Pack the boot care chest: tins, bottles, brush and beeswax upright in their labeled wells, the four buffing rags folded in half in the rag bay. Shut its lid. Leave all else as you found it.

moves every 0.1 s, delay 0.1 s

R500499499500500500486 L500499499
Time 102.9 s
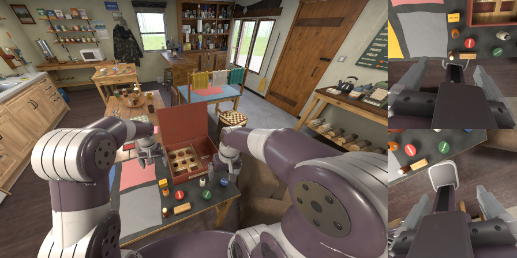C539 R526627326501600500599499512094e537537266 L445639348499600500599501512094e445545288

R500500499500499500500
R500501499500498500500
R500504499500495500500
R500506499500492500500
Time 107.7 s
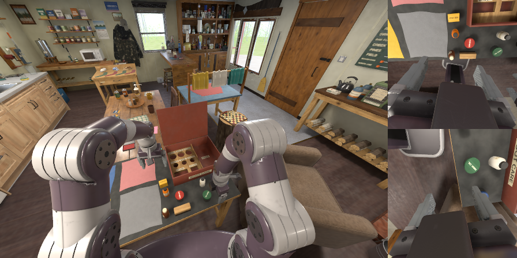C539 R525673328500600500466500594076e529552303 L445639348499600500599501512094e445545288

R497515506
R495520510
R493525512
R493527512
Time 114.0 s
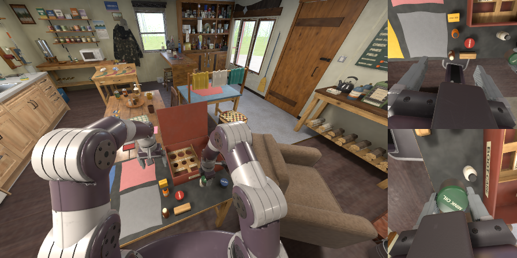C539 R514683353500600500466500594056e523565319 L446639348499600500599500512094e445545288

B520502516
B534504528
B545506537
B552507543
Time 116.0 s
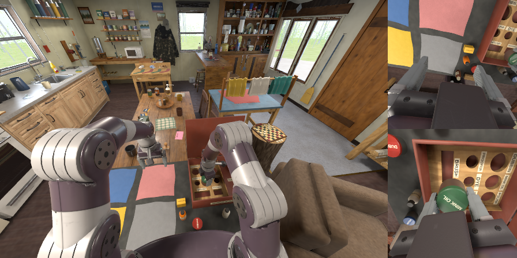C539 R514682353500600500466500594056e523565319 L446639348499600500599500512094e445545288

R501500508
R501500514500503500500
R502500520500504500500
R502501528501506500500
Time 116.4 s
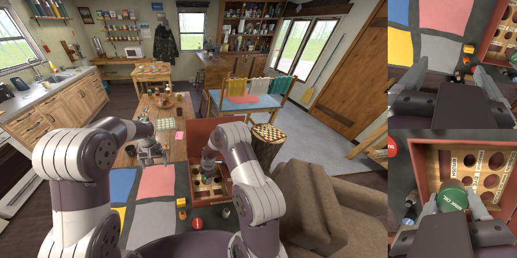C539 R515683357500600500469500595056e523567321 L446639348499600500599500512094e445545288

R503502534501507500500
R503502537501508500500
R503503538501508500500
R502504537501508500500
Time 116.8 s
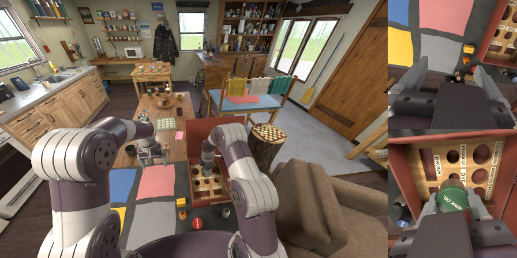C539 R516684372500600499479501598056e524575329 L446639348499600500599500512094e445545288

R502507535501507500500
R502515532501505500500
R501522527
R500523520
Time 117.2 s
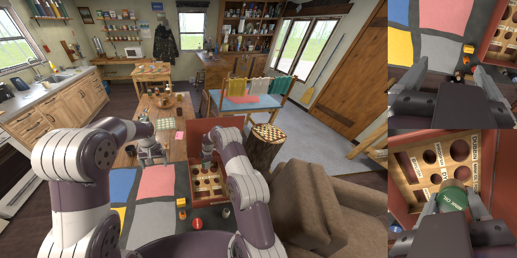C539 R518689387500600499488501599056e525587336 L446639347499600500599501512094e445545288

R499519513
R499513507
R499507504
R500503501
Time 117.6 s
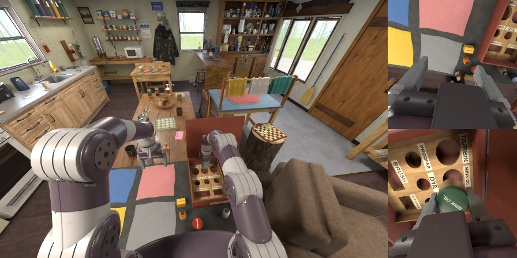C539 R517697392500600500488500599056e525595339 L446639347499600500599501512094e445545287

hold
hold
hold
R500499499
R500501499
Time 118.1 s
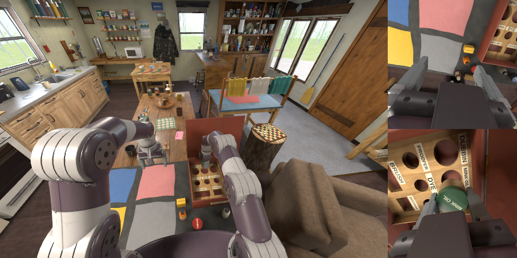C539 R517698392500600500488500599056e525596339 L446639347499600500599501512094e445545288

R500503499
R501504499
R501505499
R501504498500501501500
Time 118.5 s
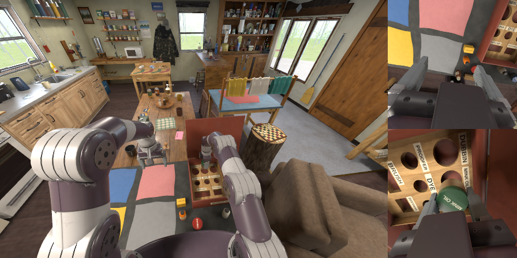C539 R518700392500600500488500599056e525597339 L446639347499600500599500512094e445545288

R500504498
R500504499500500500500
R501505499
R501504499
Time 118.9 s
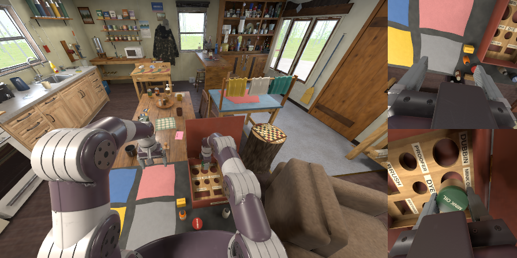C539 R518702392500600500488500599056e525599340 L446639347499600500599501512094e445545288

R501504499
R500504499
R501505498
R501505498
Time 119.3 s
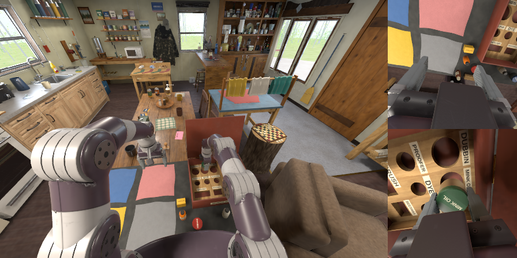C539 R518705392500600500488500599056e525601340 L446639347499600500599501512094e445545288

R500504499
R500504499
R500504499
R500505499
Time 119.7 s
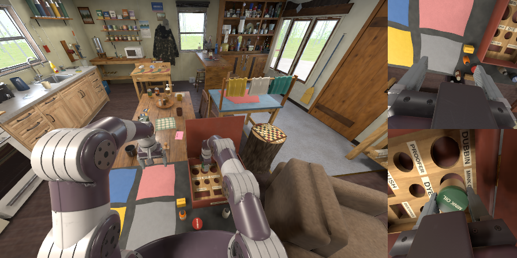C539 R518707392500600500488500599056e525603341 L446639347499600500599501512094e445545288

R500505499
R500505499
R500504499
R500504499
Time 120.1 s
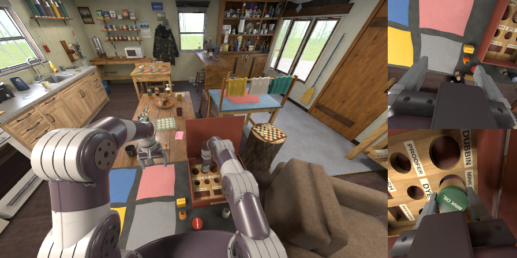C539 R518710392500600500488500599056e525605341 L446639347499600500599501512094e445545288

R500504499
R500504499
R500504499
R500505499
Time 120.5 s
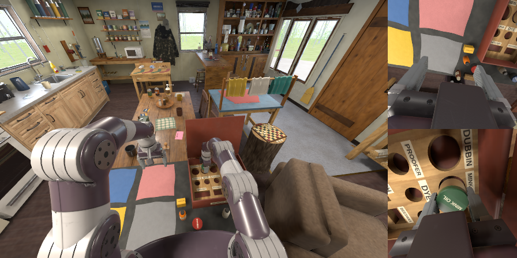C539 R518712392500600500488500599056e525607341 L446639347499600500599501512094e445545288

R500505499
R500504499
R500504499
R500504499
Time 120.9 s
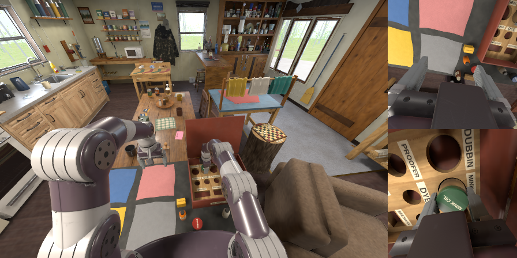C539 R518715392500600500488500599056e525610342 L446639347499600500599501512094e445545288

R500504499
R500505499
R501505498
R501504498
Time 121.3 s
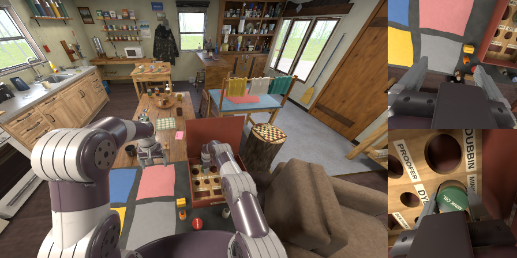C539 R518717392500600500488500599056e525612342 L446639347499600500599500512094e445545288

R500503499
R500499499
hold
hold
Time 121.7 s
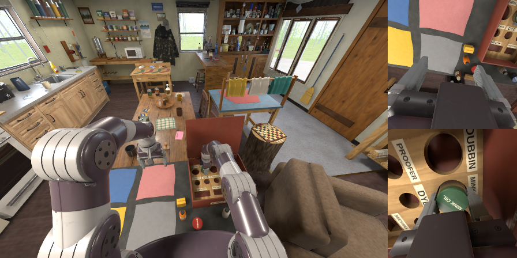C539 R518718392500600500488500599056e525612342 L446639348499600500599501512094e445545288

hold
hold
hold
R500499499500500500512
hold
